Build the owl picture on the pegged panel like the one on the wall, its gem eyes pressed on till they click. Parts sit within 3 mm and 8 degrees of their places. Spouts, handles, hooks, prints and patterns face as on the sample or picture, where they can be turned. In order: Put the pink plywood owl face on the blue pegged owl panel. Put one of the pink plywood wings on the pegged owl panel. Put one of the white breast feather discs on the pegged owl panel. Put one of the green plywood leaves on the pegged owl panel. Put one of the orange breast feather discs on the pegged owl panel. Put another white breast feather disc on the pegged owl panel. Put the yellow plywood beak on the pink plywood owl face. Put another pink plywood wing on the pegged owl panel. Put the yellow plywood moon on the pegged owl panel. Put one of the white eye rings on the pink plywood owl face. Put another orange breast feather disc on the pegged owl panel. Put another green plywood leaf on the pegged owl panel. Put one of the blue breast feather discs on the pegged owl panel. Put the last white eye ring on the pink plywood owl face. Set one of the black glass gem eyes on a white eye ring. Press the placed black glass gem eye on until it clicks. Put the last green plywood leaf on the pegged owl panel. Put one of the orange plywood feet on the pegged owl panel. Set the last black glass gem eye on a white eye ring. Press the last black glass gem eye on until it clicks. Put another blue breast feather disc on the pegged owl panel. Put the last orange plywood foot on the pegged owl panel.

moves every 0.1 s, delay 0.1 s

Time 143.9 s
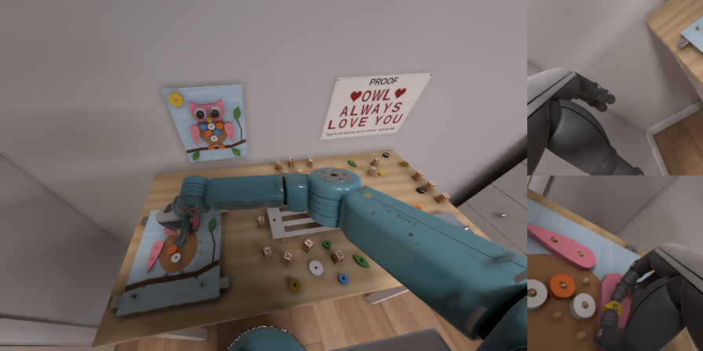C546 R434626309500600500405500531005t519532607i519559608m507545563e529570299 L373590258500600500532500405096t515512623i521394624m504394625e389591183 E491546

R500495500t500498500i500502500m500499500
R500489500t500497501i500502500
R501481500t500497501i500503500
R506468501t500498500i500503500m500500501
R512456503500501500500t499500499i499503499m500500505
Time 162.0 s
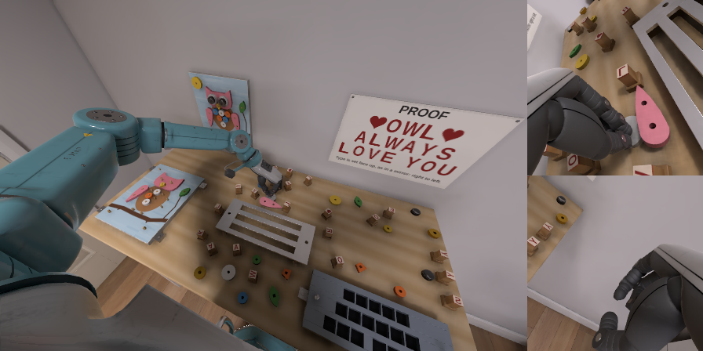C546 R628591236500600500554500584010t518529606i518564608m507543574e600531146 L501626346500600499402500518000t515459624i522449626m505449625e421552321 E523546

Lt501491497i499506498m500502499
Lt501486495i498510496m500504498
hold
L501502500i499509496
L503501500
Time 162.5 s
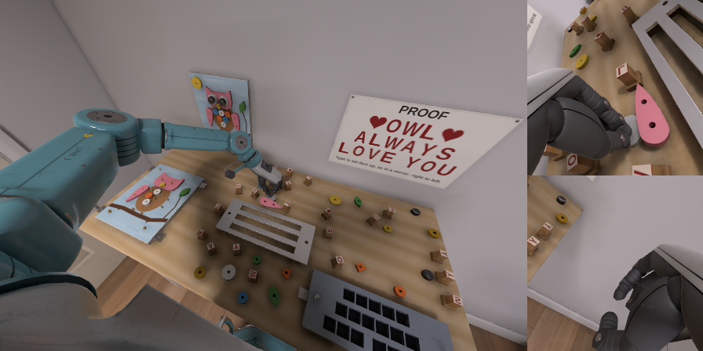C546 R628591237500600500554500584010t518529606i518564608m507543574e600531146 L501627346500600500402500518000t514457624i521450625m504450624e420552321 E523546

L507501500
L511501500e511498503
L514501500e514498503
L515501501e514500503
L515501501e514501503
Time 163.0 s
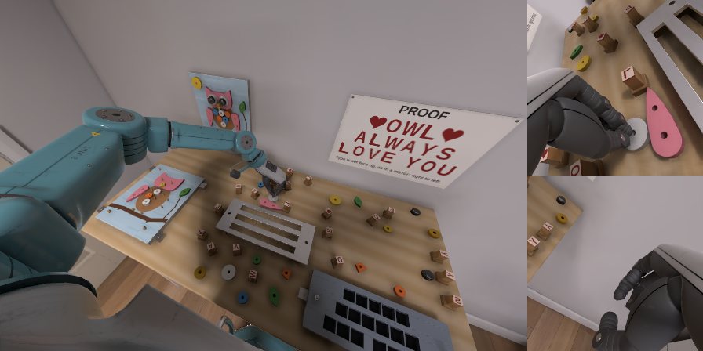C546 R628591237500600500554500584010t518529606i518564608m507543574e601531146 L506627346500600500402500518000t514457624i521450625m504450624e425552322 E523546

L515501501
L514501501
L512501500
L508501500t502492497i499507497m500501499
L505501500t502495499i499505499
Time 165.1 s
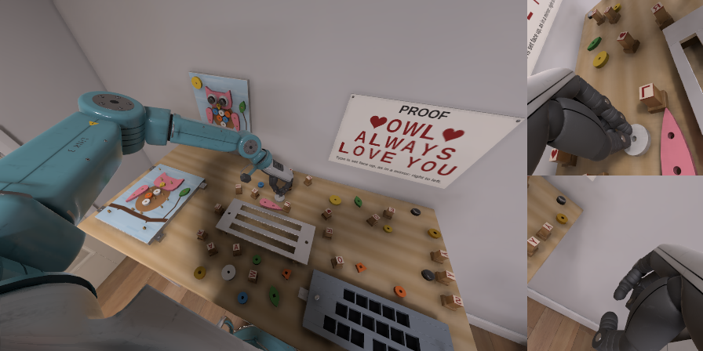C546 R628591237500600500554500584010t518529606i518564608m507543574e601531146 L509624343500600501400500492000t514458624i522449625m504450625e424541322 E523546

L483501490499478500500e480496495
L485501491499480500500e478508494
L488503494500483500500e483513495
L492506497500488500500
L496508498500494500500
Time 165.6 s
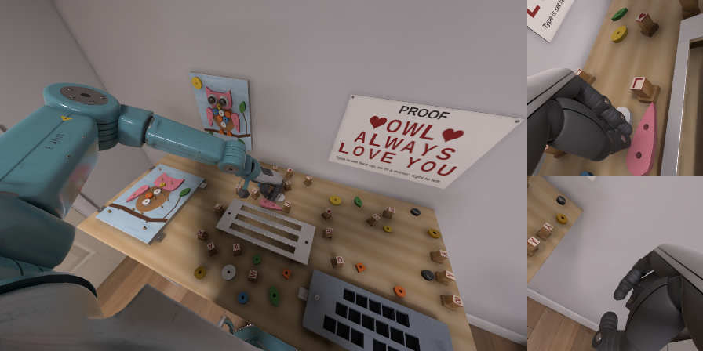C546 R628591237500600500554500584010t518529606i518564608m507543574e601531146 L501624339500600500408500461000t514458624i522449625m504450625e416542320 E523546

L498507500
L500504500
Li499503499
Lt501492497i499506498m501502499
Lt502487496i499508497m501503498
Li499509497
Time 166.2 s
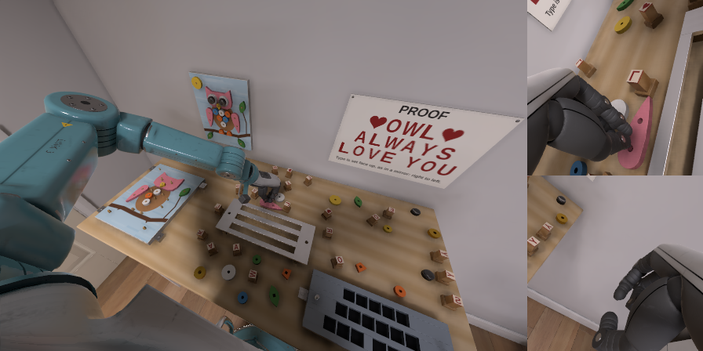C546 R628591236500600500554500584010t518529606i518564608m507543574e600531146 L500626339500600500410500456000t514458624i522450625m504450625e415544320 E523546

hold
L500503500
Lt502490497i498507497
Lt502491497m500502499
hold
L499503500t502490496m500503499
hold
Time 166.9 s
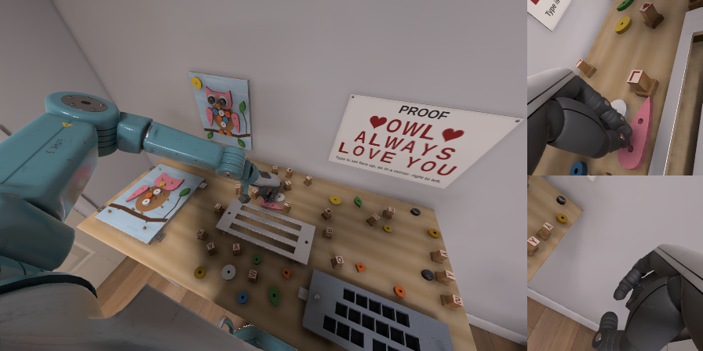C546 R628591237500600500554500584010t518529606i518564608m507543574e600531146 L500626339500600500410500456000t514457624i521450625m504450625e415544320 E523546

L499504500
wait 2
L499504502
L498503504
L497503508
L497503511i499508497m500503498
L497503511
L497503509
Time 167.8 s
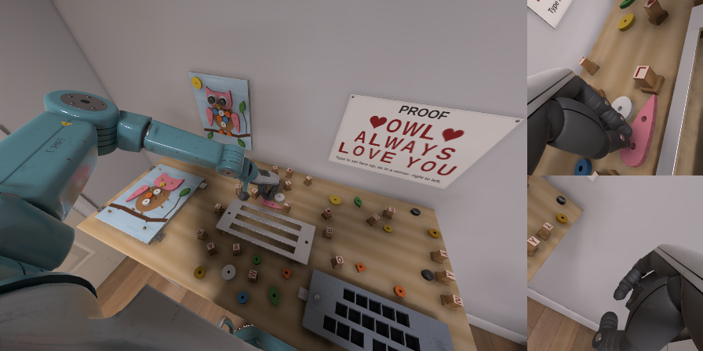C546 R628591237500600500554500584010t518529606i518564608m507543574e600531146 L500626341500600500410500456000t514457624i521450625m504450625e415544320 E523546

L498503506
L499503504
L499501503
L499499502
L499495501
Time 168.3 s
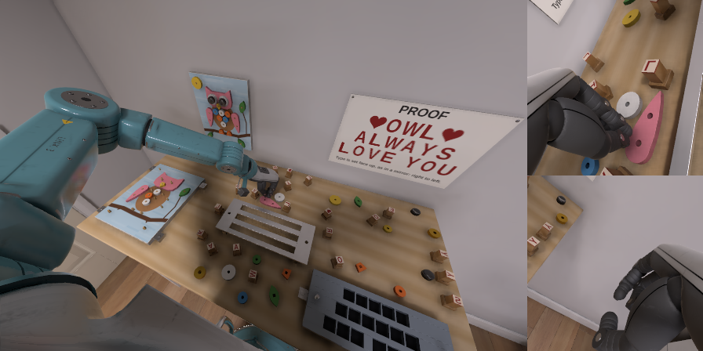C546 R628591236500600500554500584010t518529606i518564608m507543574e600531146 L499626344500600500410500456000t514456624i521450626m504450625e415543320 E523546

L500491500
L500493500
hold
hold
hold
Li499507497
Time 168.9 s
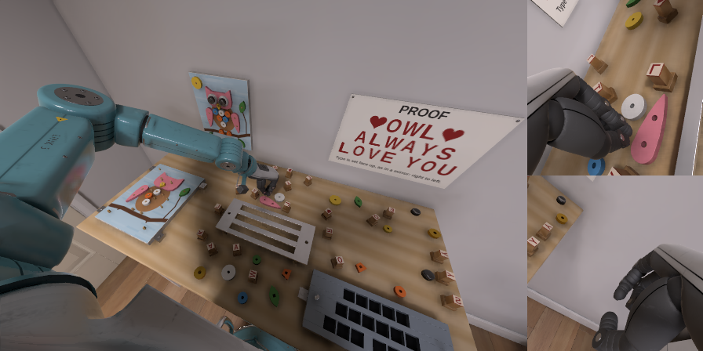C546 R628591236500600500554500584010t518529606i518564608m507543574e600531146 L499624344500600500410500456000t514456624i521450626m504450625e415541320 E523546

Lt502498499i500502499m500499500
Lt501499499i500501499
hold
L500499500
L500492500500499500500t501503501i500497501m500496501
L500485499500497500500t501514501i501486501m500491500
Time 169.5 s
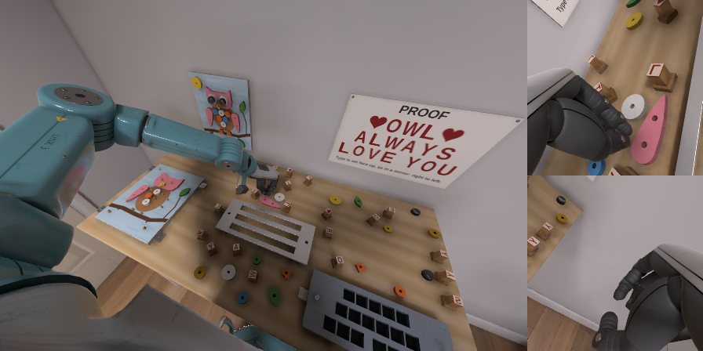C546 R628591236500600500554500584010t518529606i518564608m507543574e600531146 L499623344500600500410500456000t514457623i522449625m504449625e415541320 E523546

L500485498500490500500t501522501i501482501m500479502
L500489496500482500500i500481500m500485500
L499494495500475500500i499488499m500487500e500507500
L500498495500471500500e505508502
L501500494501470500500t500501500i499499499e511509504
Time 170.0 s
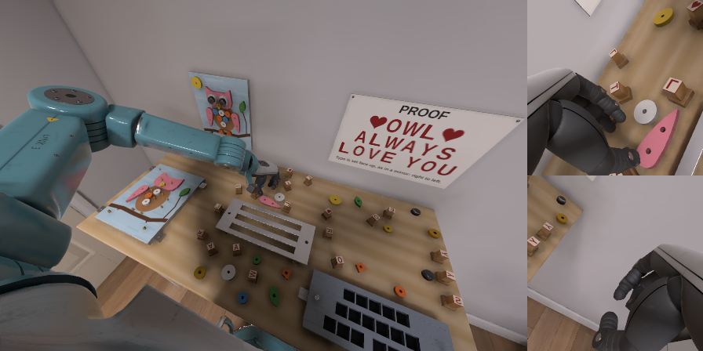C546 R628591236500600500554500584010t518529606i518564608m507543574e600531146 L499617342500600500431500428037t515479624i522427626m504428625e414542319 E523546

L500500494501472500500
L500500495500476500500
L500500496500481500500
L500501497500488500500
L500500499500494500500
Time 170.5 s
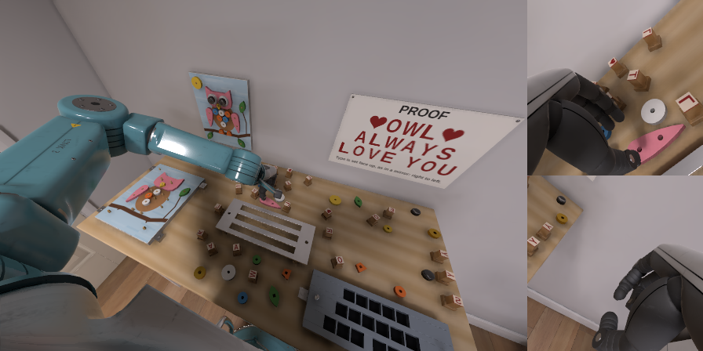C546 R628591236500600500554500584010t518529606i518564608m507543574e600531146 L499617340500600500462500407037t515479624i521427625m504427625e419546321 E523546

hold
L500500500500499500500
hold
hold
L501507500
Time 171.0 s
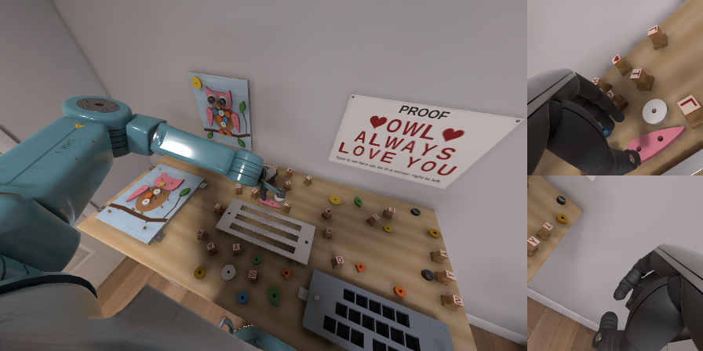C546 R628591236500600500554500584010t518529606i518564608m507543574e600531146 L499617340500600500466500406037t515479624i521427625m504427625e420546321 E523546

L502515501
L501523501
L500525500e506511500
L500520500
L501511500
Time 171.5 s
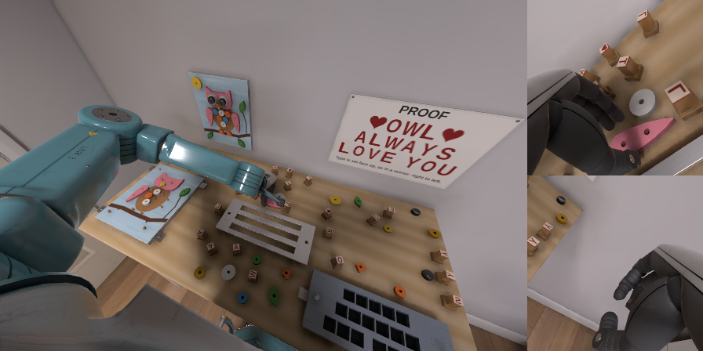C546 R628591236500600500554500584010t518529606i518564608m507543574e600531146 L499627340500600500466500406037t515479624i521427625m504427625e422551321 E523546

L500505500
hold
Lt501500500
hold
Lt501497500i500502500m500503500
L500501500t501495500i500504500m500505500
Lm500505500
Lt500495500i500504500m500505500
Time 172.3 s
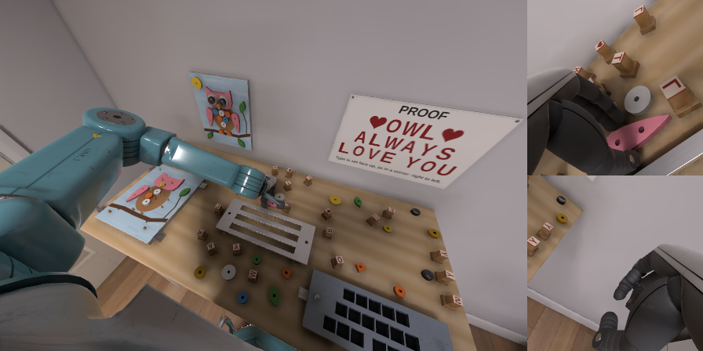C546 R628591237500600500554500584010t518529606i518564608m507543574e601531146 L499629340500600500466500406035t515479624i521429625m504429625e423552321 E523546

Lt500495500i500504500m500505500
Lt500495500i500504500m500505500
Lt500499500i500504501m500499500
Li500504500
Li500505500
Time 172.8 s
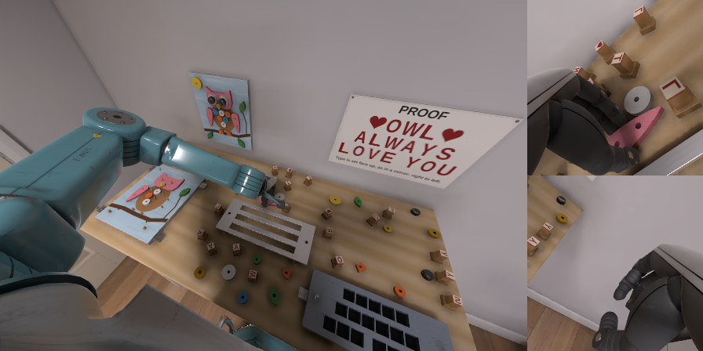C546 R628591237500600500554500584010t518529606i518564608m507543574e601531146 L500628340500600500466500406027t515476625i521435625m504434626e423552321 E523546

Lt501494499i500502499m500503499
Lt501488498i500504499m500505499
Lt502483496i500507497m500507498
L499501500i499508497
Lt501485496i499509497
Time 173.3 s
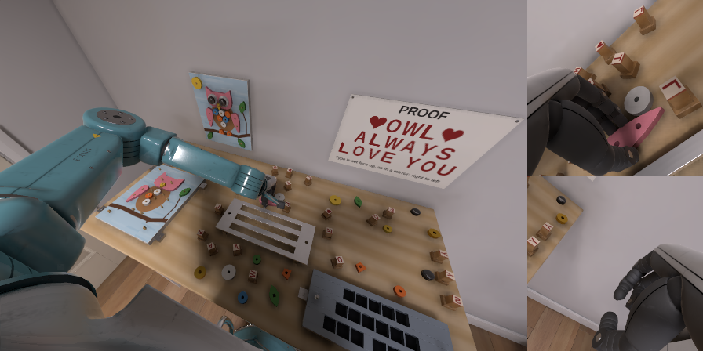C546 R628591237500600500554500584010t518529606i518564608m507543574e601531146 L500629340500600500466500406024t515475625i521436626m504435625e423552321 E523546

hold
hold
hold
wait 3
L500493500
L500483500
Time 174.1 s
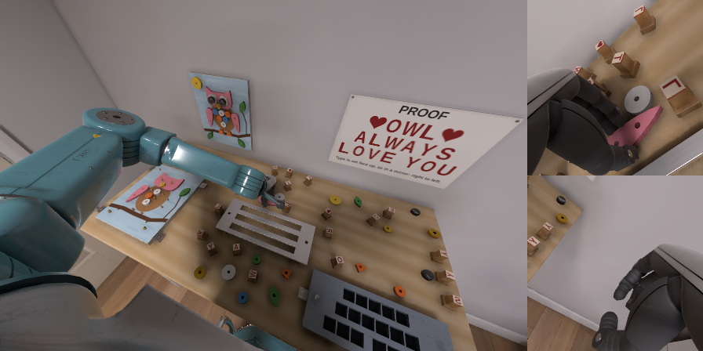C546 R628591237500600500554500584010t518529606i518564608m507543574e600531146 L499629340500600500466500406024t515474624i521436625m504435625e423552321 E523546

L500468501500501500500
L497458500500502500500e489475499
L482458499500509500500
L464465499499518501500
L452480498499524501500
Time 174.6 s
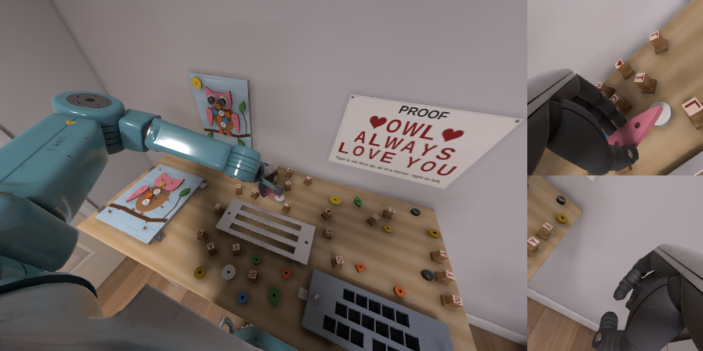C546 R628591237500600500554500584010t518529606i518564608m507543574e600531146 L494611340500600500457500410024t515474624i521436625m504435625e409541317 E523546

L447493497499527500500
L446500497500527500500
L448500498500526500500
L450500498500525500500
L451500498500525500500
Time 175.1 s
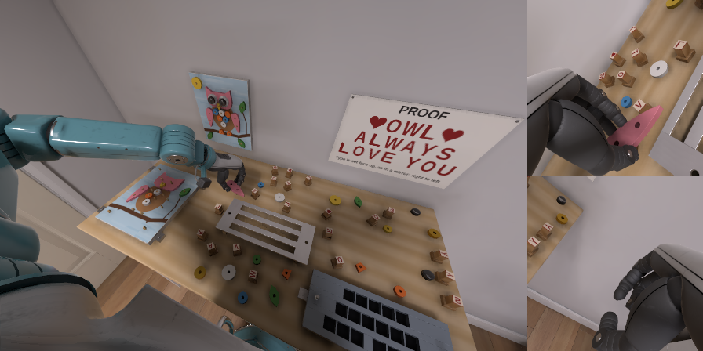C546 R628591237500600500554500584010t518529606i518564608m507543574e601531146 L467607338500600500421500439024t515474624i521436625m504435625e381541295 E523546

L451501498500525501500t499486497
L450500498500526501500
L448500498499527501500
L447500497499528500500
L447500497500529500500
